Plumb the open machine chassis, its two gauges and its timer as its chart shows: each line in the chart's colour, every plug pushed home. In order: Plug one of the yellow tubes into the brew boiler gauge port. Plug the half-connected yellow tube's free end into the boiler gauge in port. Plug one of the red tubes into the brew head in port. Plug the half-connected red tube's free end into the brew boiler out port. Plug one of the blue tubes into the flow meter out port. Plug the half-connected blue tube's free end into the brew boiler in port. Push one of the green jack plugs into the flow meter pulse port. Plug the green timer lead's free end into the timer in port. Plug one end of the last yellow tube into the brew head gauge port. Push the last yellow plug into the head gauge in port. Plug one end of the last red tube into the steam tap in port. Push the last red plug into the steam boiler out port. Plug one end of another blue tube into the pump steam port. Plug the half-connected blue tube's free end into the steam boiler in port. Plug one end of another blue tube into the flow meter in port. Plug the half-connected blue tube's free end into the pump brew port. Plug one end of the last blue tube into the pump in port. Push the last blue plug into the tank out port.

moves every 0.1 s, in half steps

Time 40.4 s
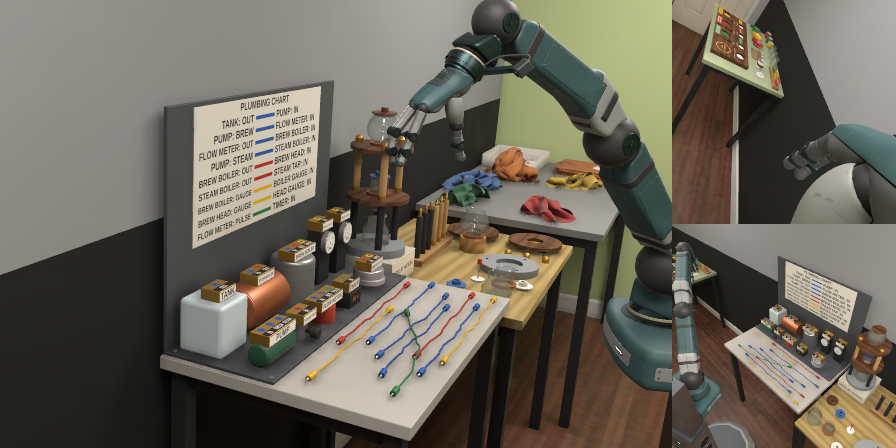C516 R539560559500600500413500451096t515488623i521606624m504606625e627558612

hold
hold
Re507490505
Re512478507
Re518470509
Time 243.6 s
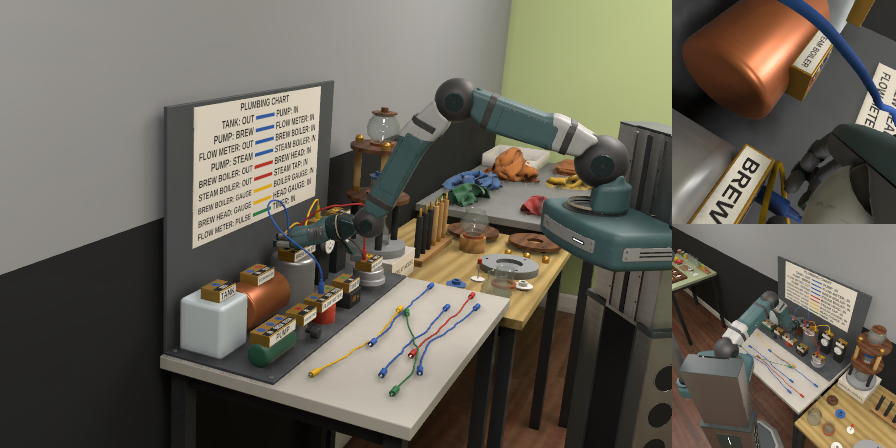C516 R476653737445532577419504441011t517529605i518567607m507544574e570555703

R507492494t501514495i502485494
R512484485500498500500t500496501i499503502m500500501
R520482480t499492502i498508504
R531486480500498500500
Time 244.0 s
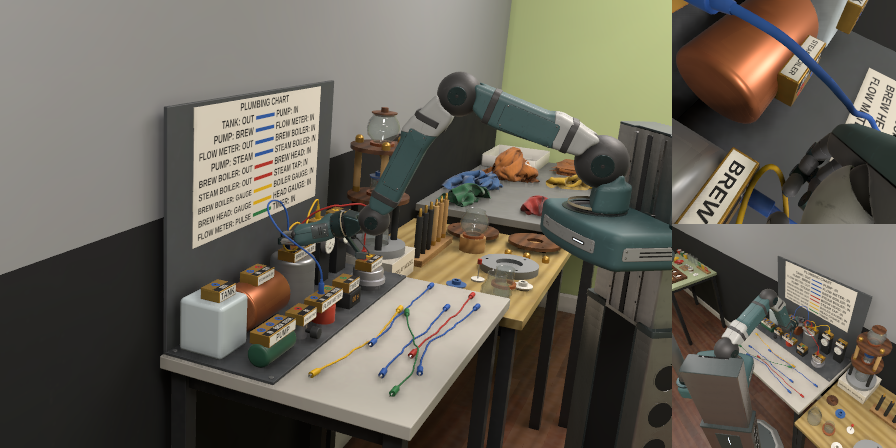C516 R479650734444532577420504440011t517529606i517566608m507544574e571551702

R546490479t500496501
R562492479i500501500
R583494474i500499500
R595496470
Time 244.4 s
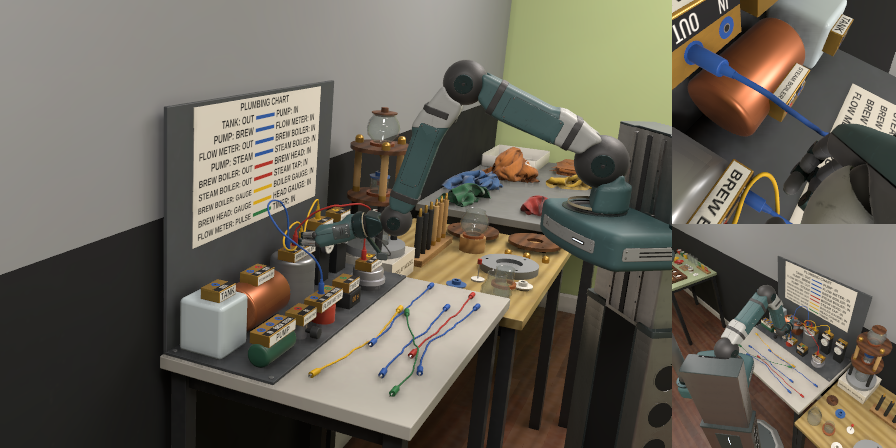C516 R494649729443532576421503439014t517527606i517567608m507544574e573545700

R601494470502498501500
R604494469
R606496470
R605498472498500499500
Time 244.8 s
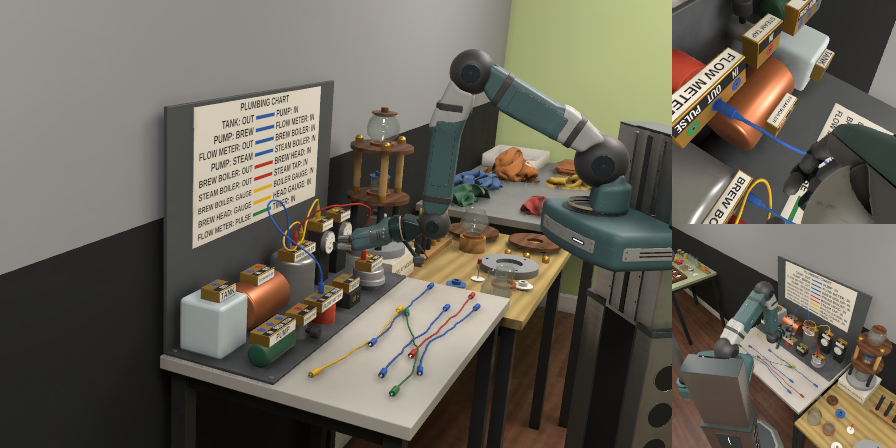C516 R515648722442531575421504438014t517527606i517567608m507544574e576539699

R602508479490504498500
R598524490482508495500
R585548507471516493500
R571566521459524489500
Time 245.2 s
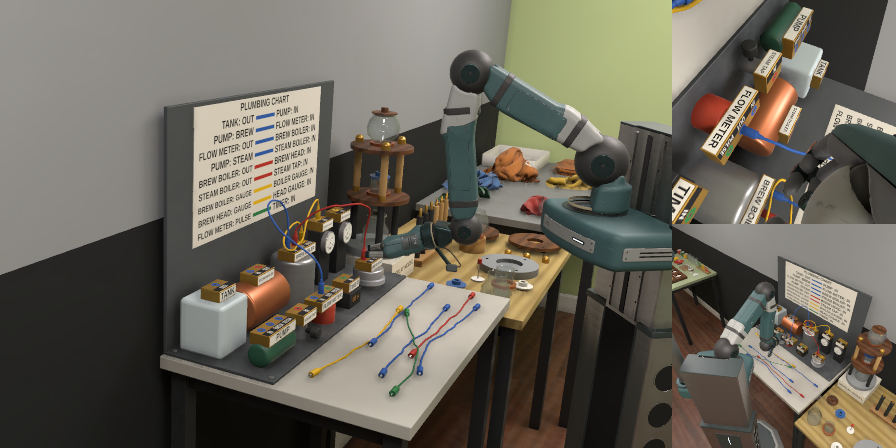C516 R534655720450545574417497445014t517527606i517567608m507544574e576539700

R562576528455530489500
R559578531455532489500
R554576531454534491500
R552574531456536492500
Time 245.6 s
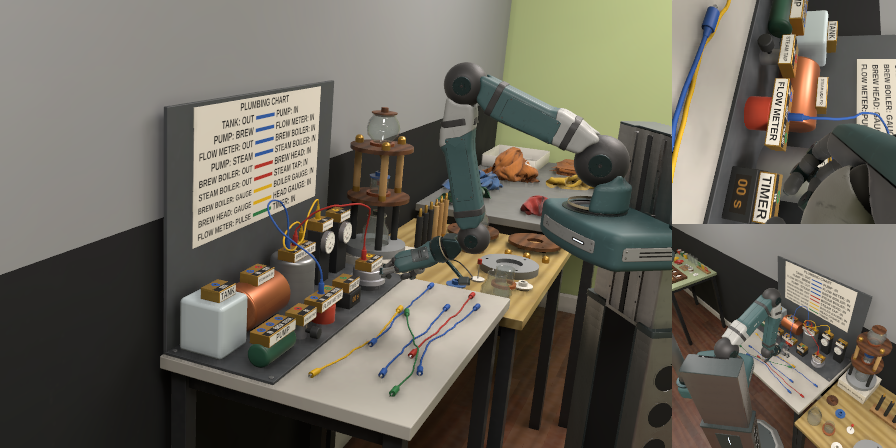C516 R547672726470571564406488468014t517527606i517567608m507544574e575547709

R548570527462534492500
R538564523470528495500
R528560515480520497500
R518554509488512498500
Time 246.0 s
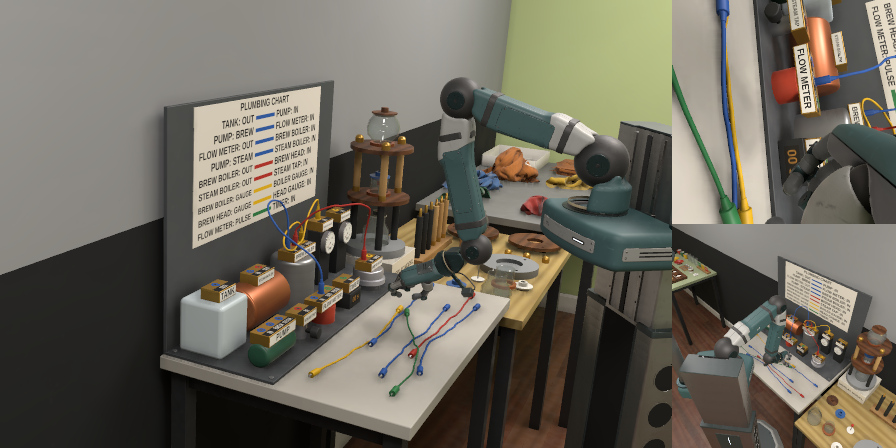C516 R555685729483583553402487488014t517527606i517567608m507544574e574556716

R509542505494506498500
R503528503
R500514500
R500504500500500500500
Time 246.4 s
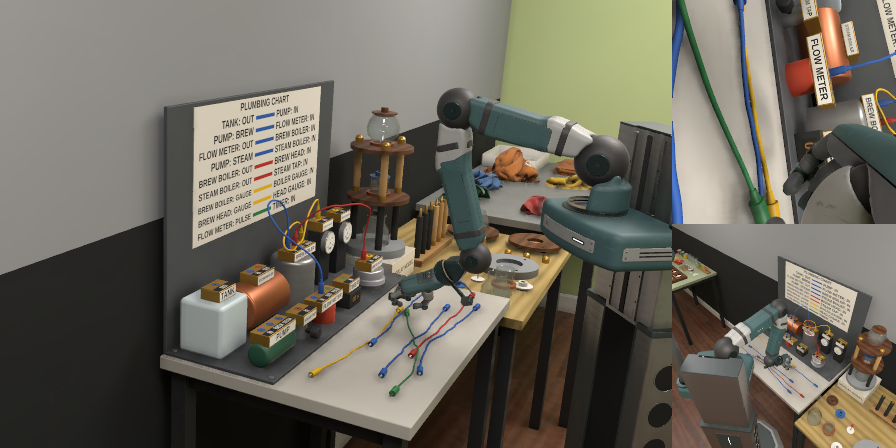C516 R555691730484584552401488490014t517527606i517567608m507544574e573562718

hold
hold
R502508501
R506516500498502499500
R506518500
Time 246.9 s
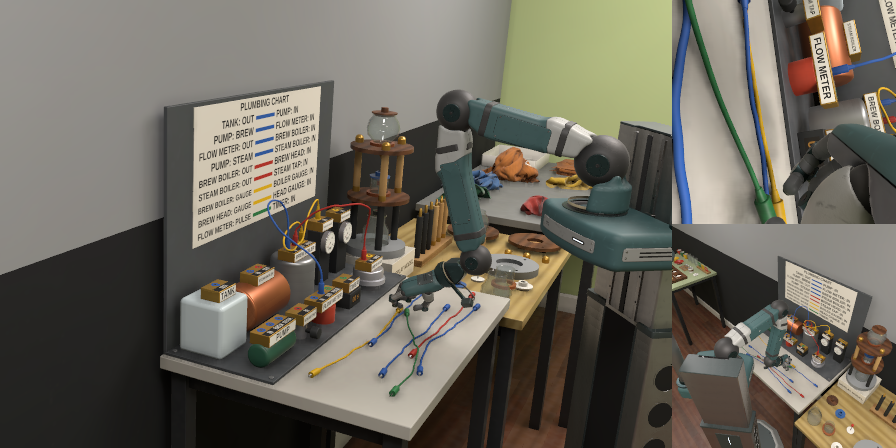C516 R556692730485584552401488491014t517527606i517567608m507544574e573563718

R504516501
R502516501
R500516500
hold
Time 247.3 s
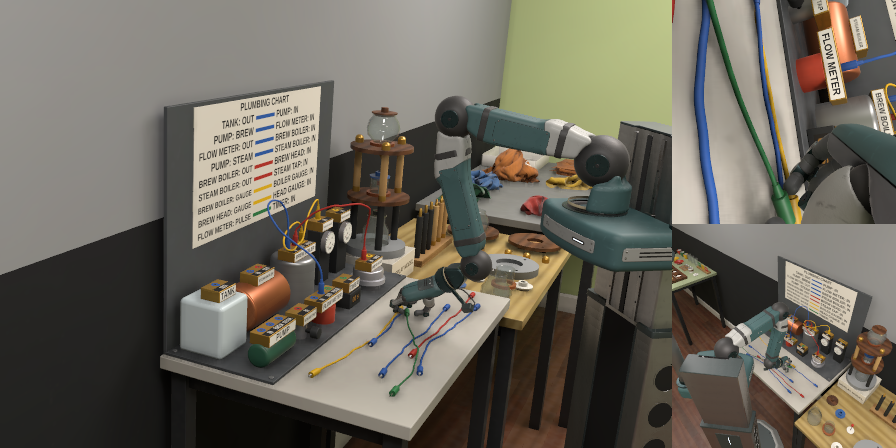C516 R556696730485584551401488491014t517527606i517567608m507544574e573567719

hold
hold
R502502501t501504501i501495500
R501504503
R501504503i501495500
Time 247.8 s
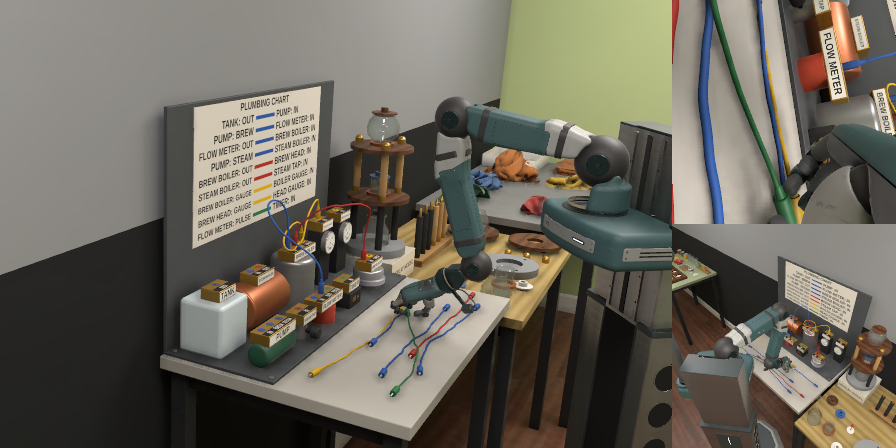C516 R557696730485585551401488491009t517529606i518563608m507544574e573567719

R501504503t501503501i501495500
Ri500495500
Rt500498501i500495500
R497504501499500502500t501496500
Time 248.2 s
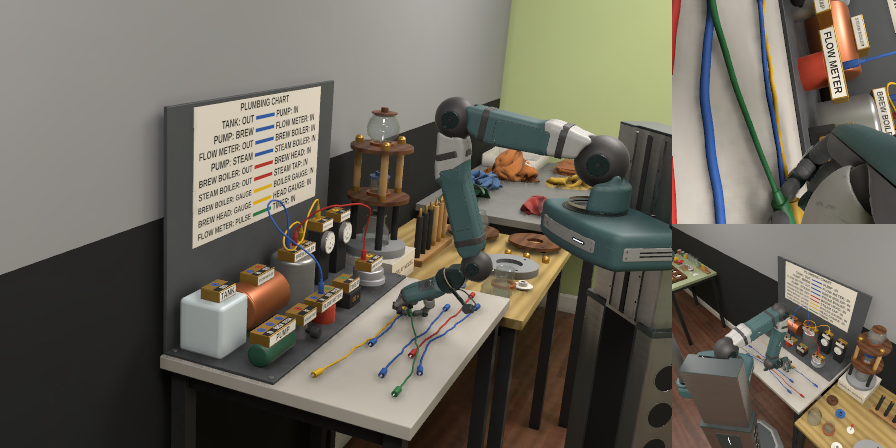C516 R557696730485584552401488491004t517532606i518558608m507544574e573567719

Rt501501499i500497498
R500504500500500500500t501504499i501496497m500500498
Rt501506499i501495497m500500497
Rt502505499m500500497
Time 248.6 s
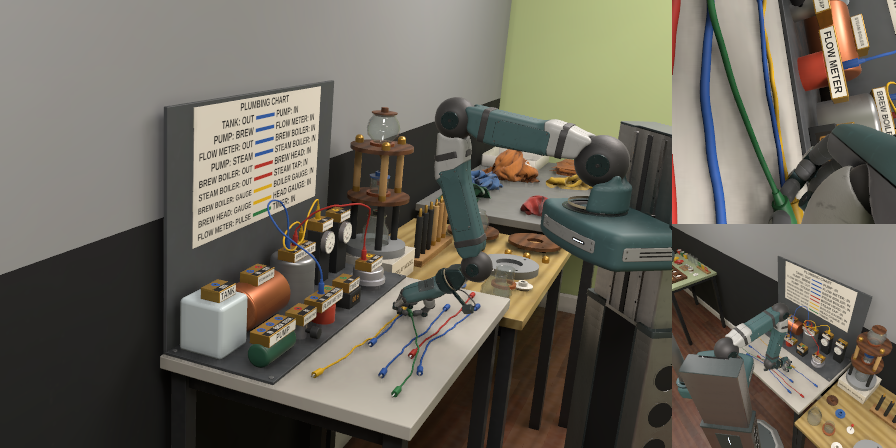C516 R557696730485585551401488492003t516533606i518558608m507544572e573567719

Rt502505498i501494497m500500497
Ri501493497m500500497
Rm500500497
hold
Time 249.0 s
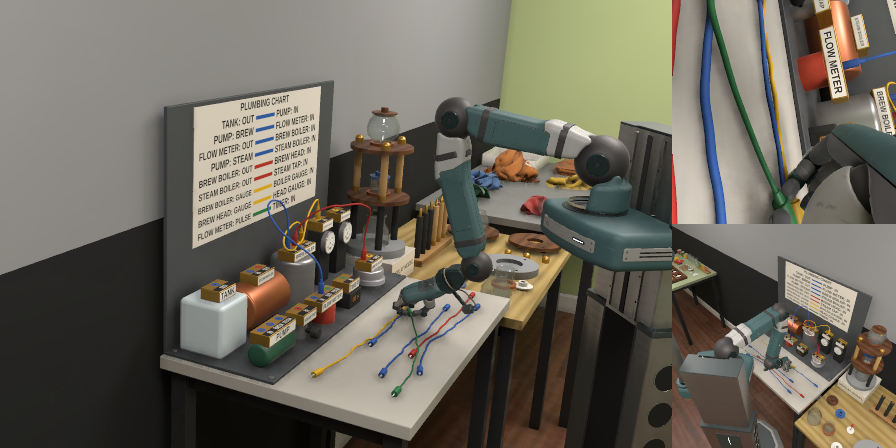C516 R557696730485585551401488492002t517534606i518558608m507544568e573567719

Rt502505498m500500497
hold
R499496502t502509496i502489494m500500497
R499482502t503516492i504483490m500501499
